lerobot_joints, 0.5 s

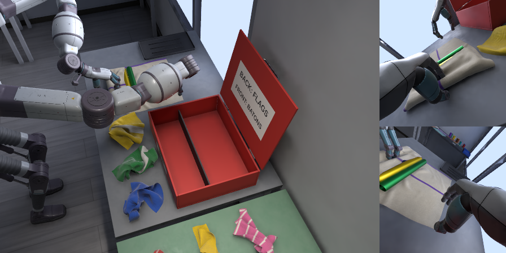R joints 109 23 -86 50 119 -68 -72, 910 -73 73, 0 1 -100, 0 100 1, 70, tips 21 13 153, 30 103 155, 6 103 155. L joints 121 37 -124 134 21 -82 115, 582 58 29, 17 1 -99, -99 0 -17, 43, tips 21 -27 153, 30 -90 155, 6 -91 155. Torso joints 407. Base. Camera 587 -1238 1254, 20 59 -78, 95 -32 0
{"right_j1.pos": 109.1, "right_j2.pos": 22.6, "right_j3.pos": -86.3, "right_j4.pos": 50.0, "right_j5.pos": 118.5, "right_j6.pos": -68.3, "right_j7.pos": -71.7, "right_grip.pos": 59, "right_thumb_x.pos": 21.3, "right_thumb_y.pos": 12.6, "right_thumb_z.pos": 153.4, "right_index_x.pos": 29.7, "right_index_y.pos": 103.1, "right_index_z.pos": 154.7, "right_middle_x.pos": 5.7, "right_middle_y.pos": 102.9, "right_middle_z.pos": 154.6, "left_j1.pos": 121.5, "left_j2.pos": 36.6, "left_j3.pos": -123.9, "left_j4.pos": 133.9, "left_j5.pos": 21.2, "left_j6.pos": -82.0, "left_j7.pos": 115.1, "left_grip.pos": 36, "left_thumb_x.pos": 21.4, "left_thumb_y.pos": -27.4, "left_thumb_z.pos": 152.9, "left_index_x.pos": 29.6, "left_index_y.pos": -90.0, "left_index_z.pos": 154.6, "left_middle_x.pos": 5.7, "left_middle_y.pos": -90.8, "left_middle_z.pos": 154.6, "t1.pos": 407.2, "forward.pos": 0.0, "left.pos": 0.0, "turn_left.pos": 0.0}

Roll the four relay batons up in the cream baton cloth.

{"right_j1.pos": 109.1, "right_j2.pos": 22.5, "right_j3.pos": -86.3, "right_j4.pos": 49.9, "right_j5.pos": 118.5, "right_j6.pos": -68.3, "right_j7.pos": -71.8, "right_grip.pos": 59, "right_thumb_x.pos": 21.5, "right_thumb_y.pos": 12.4, "right_thumb_z.pos": 153.3, "right_index_x.pos": 29.6, "right_index_y.pos": 102.9, "right_index_z.pos": 154.7, "right_middle_x.pos": 5.7, "right_middle_y.pos": 102.6, "right_middle_z.pos": 154.6, "left_j1.pos": 121.5, "left_j2.pos": 36.8, "left_j3.pos": -123.7, "left_j4.pos": 133.6, "left_j5.pos": 22.6, "left_j6.pos": -81.1, "left_j7.pos": 114.6, "left_grip.pos": 34, "left_thumb_x.pos": 21.0, "left_thumb_y.pos": -26.4, "left_thumb_z.pos": 153.9, "left_index_x.pos": 29.6, "left_index_y.pos": -88.4, "left_index_z.pos": 155.1, "left_middle_x.pos": 5.7, "left_middle_y.pos": -88.3, "left_middle_z.pos": 154.8, "t1.pos": 407.1, "forward.pos": 0.1, "left.pos": 0.0, "turn_left.pos": 0.0}
